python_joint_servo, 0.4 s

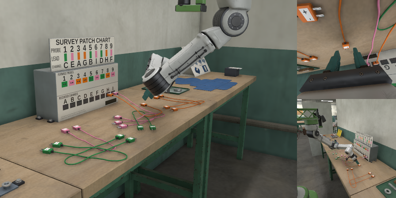R joints -38 48 89 108 -22 -81 -53, 814 -192 60, 56 -10 -82, 19 98 0, 42. Torso joints 531. Base. Camera -16 1195 449, 50 -83 -24, -86 -52 2
arm.servo_j([-0.671, 0.846, 1.552, 1.883, -0.389, -1.422, -0.920])
arm.gripper.move(0.042)
torso.move(0.531)
base.move(0.000, 0.000, 0.000)

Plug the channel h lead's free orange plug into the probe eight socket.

arm.servo_j([-0.647, 0.825, 1.549, 1.773, -0.377, -1.316, -0.882])
